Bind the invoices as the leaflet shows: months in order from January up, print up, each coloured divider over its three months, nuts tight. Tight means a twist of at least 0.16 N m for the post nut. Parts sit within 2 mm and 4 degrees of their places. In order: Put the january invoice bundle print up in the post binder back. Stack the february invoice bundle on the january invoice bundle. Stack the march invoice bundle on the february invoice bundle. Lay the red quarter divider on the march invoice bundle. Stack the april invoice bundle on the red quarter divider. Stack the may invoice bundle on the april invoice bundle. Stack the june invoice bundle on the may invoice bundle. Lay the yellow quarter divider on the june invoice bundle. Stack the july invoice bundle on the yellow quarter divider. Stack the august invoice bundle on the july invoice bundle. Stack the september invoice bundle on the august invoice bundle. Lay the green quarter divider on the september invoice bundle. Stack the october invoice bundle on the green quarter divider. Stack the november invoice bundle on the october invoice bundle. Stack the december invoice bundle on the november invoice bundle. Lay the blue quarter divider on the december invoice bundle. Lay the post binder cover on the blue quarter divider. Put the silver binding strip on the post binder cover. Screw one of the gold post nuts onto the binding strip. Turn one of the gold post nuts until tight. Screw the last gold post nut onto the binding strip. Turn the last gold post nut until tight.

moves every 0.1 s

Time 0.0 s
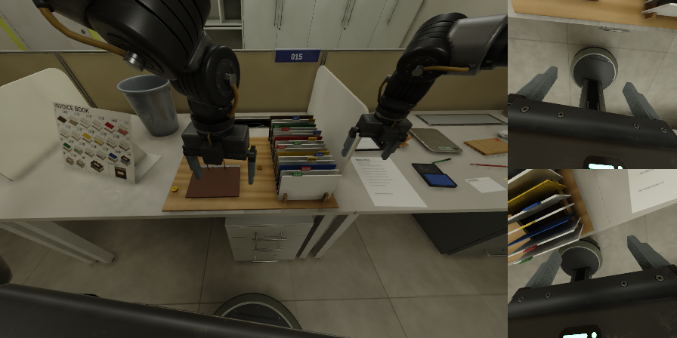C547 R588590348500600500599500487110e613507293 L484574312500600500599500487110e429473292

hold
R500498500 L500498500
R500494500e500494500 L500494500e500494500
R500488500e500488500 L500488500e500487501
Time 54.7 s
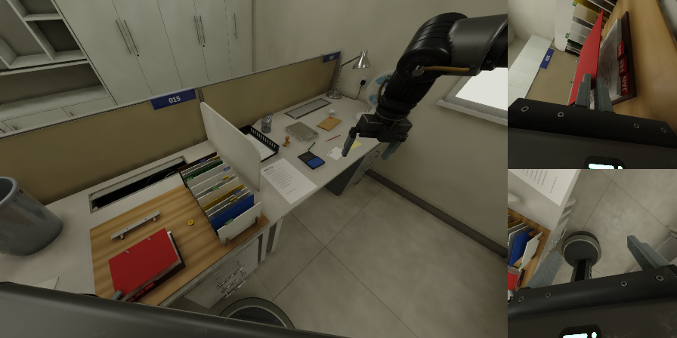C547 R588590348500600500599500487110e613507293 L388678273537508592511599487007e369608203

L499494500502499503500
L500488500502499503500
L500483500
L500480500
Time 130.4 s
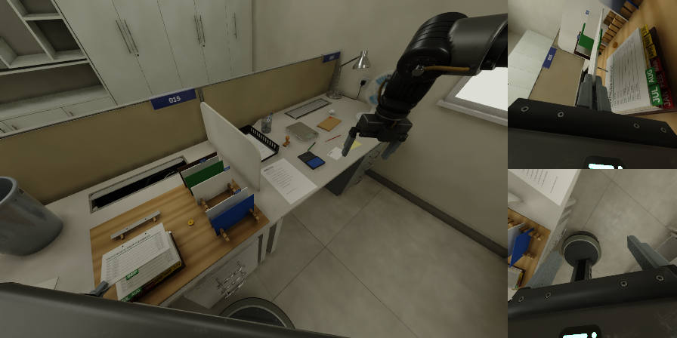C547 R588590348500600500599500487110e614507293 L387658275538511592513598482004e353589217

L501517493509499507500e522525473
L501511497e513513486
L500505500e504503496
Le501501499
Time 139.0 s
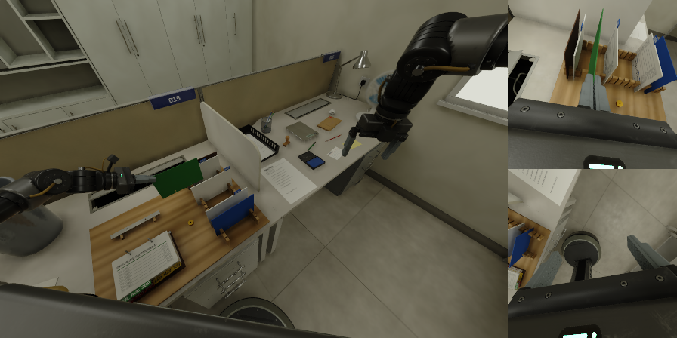C547 R588590348500600500599500487110e613507293 L394636364568553551560500420001e350581268

L457488467501500500500
L458493467
L460496468501500501500
Re500500500 L475499473505500504500e497443504
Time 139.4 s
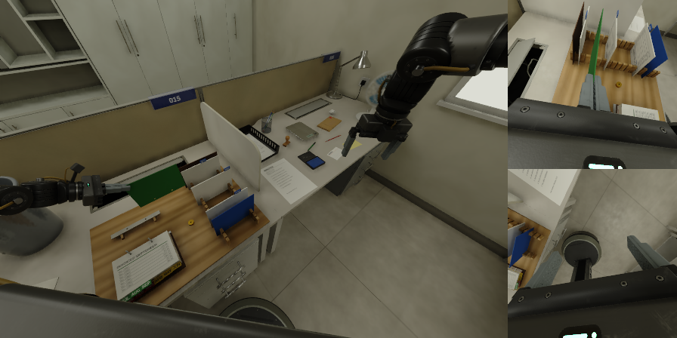C547 R588590348500600500599500487110e614507293 L377633350567553552560503420001e344560260

L490499477509501507500
L495498478511500508500
L496500471513500509500
L497500465515500510500
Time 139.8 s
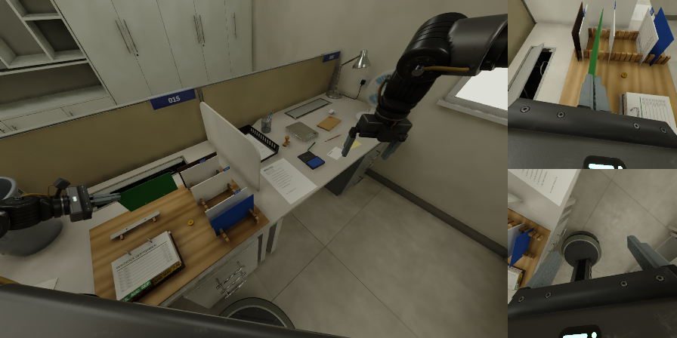C547 R588590348500600500599500487110e613507292 L374633338560552561558524422001e344544262

L499501461516500511500
L501503460516500511500
L504507459516500511500
L506509458516500511500
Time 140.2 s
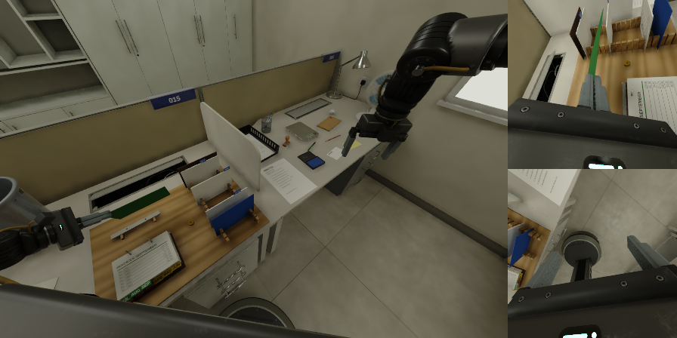C547 R588590348500600500599500487110e613507293 L375635321551546573552551431001e344541261

L508512458516500511500
L509514457515501512500
L510516456515501512500
L510516460515500511500
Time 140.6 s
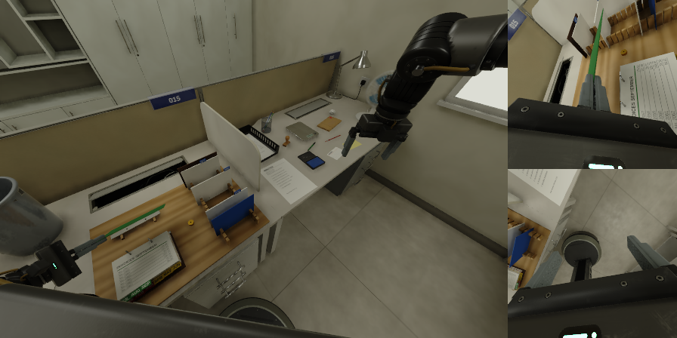C547 R588590348500600500599500487110e614507293 L379641303544537582540573445001e343553256

L509513469512500508500
L507510478509500506500
L506509482508500505500
L507510481508501505500e502524478
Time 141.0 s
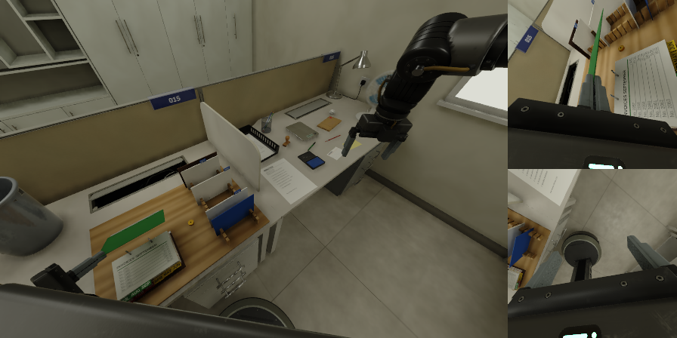C547 R588590348500600500599500487110e613507293 L381645293541529586533584456001e343566248

L508514475510501507500e504528465
L508519468513500510500e509535451
L509522467516499511500e516542445
L509524469516499512500e521541447
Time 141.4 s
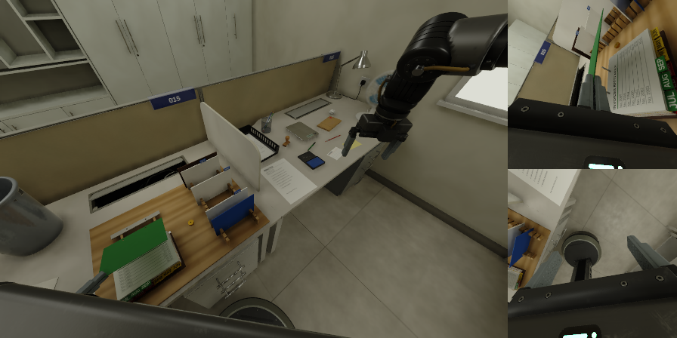C547 R588590348500600500599500487110e614507293 L385654280538517591519595474001e347581230

L509524475515500512500e526541449
L508522481514500510500e529536455
L506518489509500506500e523526470
L502511497e511512487
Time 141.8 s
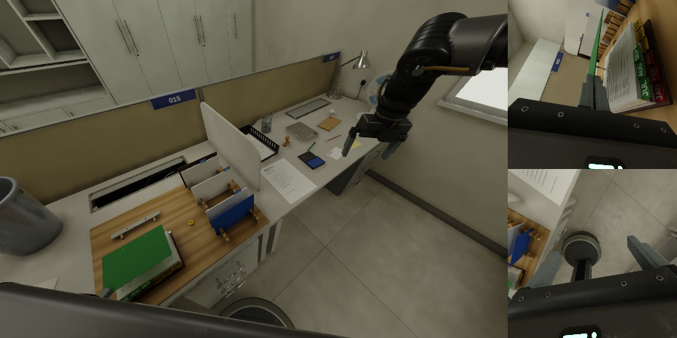C547 R588590348500600500599500487110e613507293 L388662273537506593507599491001e357596211

L500505500e504503495
hold
hold
hold
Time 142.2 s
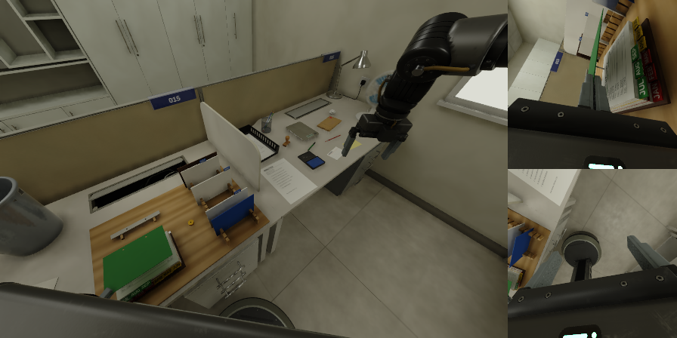C547 R588590348500600500599500487110e614507293 L388663273537506593508599490001e358597210

L501504500
L502508500
L501509500e508507491
L500508500500500501500e507506491
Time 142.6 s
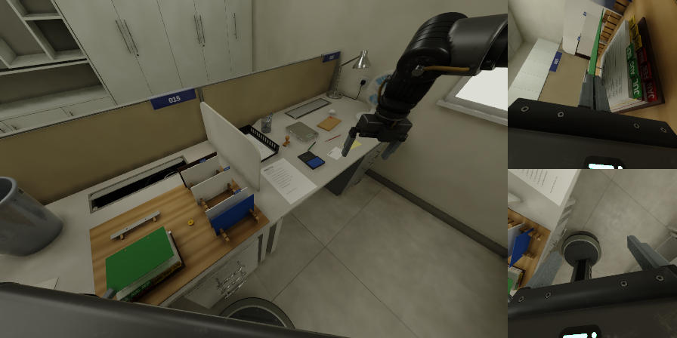C547 R588590348500600500599500487110e613507293 L388666273537506593508599490001e361599208

L500508499e507506493
L500508500e507507494
L500506500
hold
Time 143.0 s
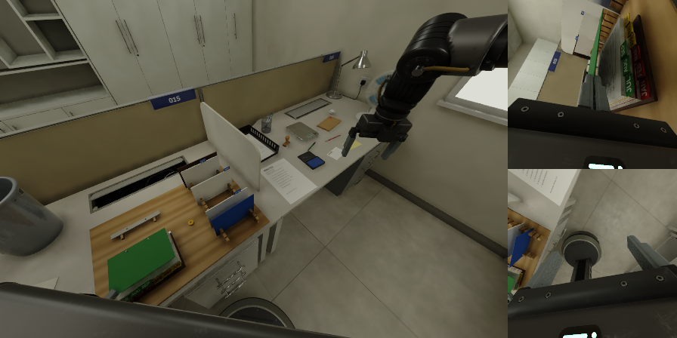C547 R588590348500600500599500487110e613507293 L388669273537507593507599490001e363601206

L500500500
hold
L500501500
L500507500
L500513500e512512491
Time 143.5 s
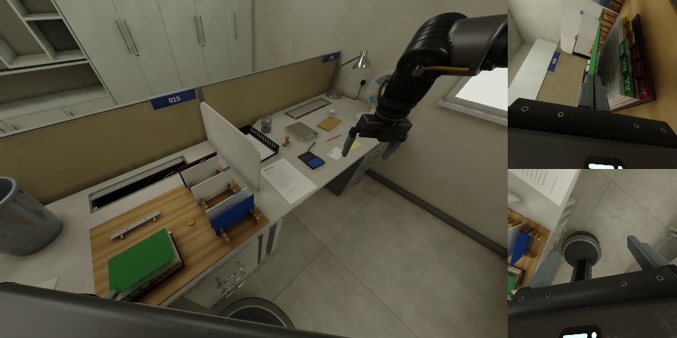C547 R588590348500600500599500487110e613507293 L388671273537507593507599490001e364602205

L500512500500500499500
L500509500499500499500
hold
hold
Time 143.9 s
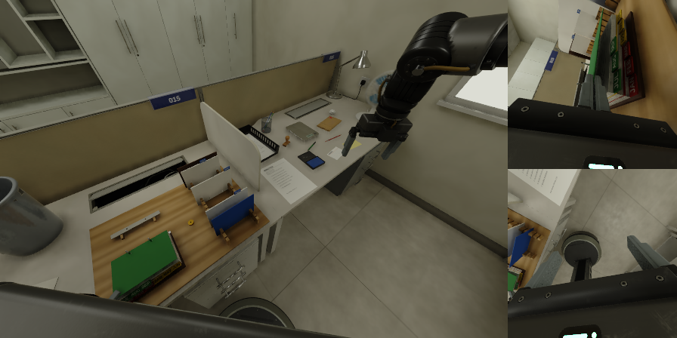C547 R588590348500600500599500487110e613507293 L388674273537507593508599489001e367605203

hold
hold
L500500500500500500515
hold
hold
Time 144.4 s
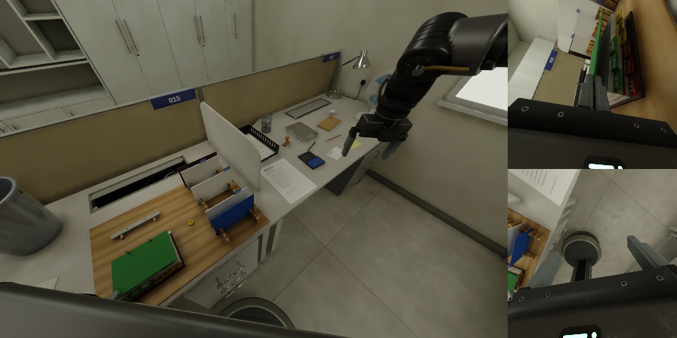C547 R588590348500600500599500487110e613507293 L388674273537507593507599489009e367605203

hold
hold
hold
L498500494
L494500483
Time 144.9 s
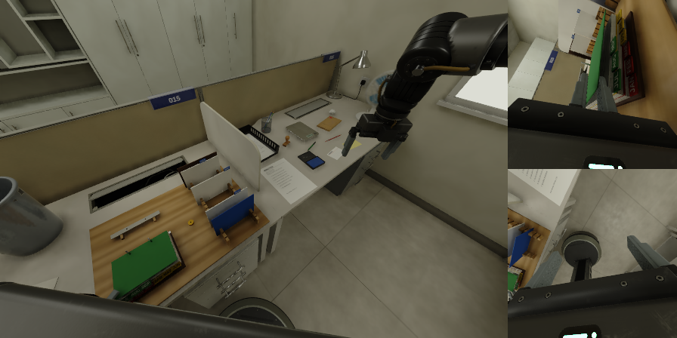C547 R588590348500600500599500487110e613507293 L387674272537507593508599489016e367605203

L492496477498500498500
L492488480494500495500
L493480493490500493500
L496475510487500490500
